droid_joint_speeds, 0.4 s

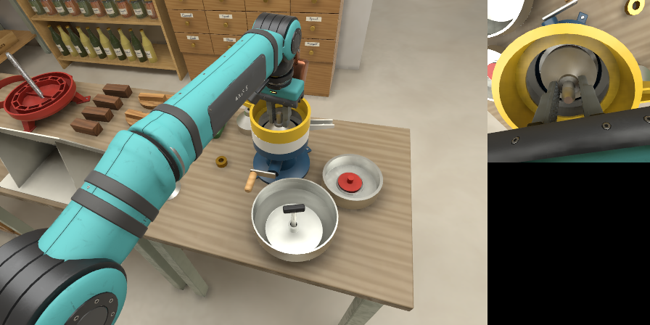R joints 19 22 73 0 85 0, 835 -269 182, 0 0 -100, 33 94 0, 28. Camera 274 -343 721, 60 20 -78, 18 -98 -12

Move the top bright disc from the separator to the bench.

[0.00, 0.01, -0.25, 0.00, 0.24, 0.00, 1.00]
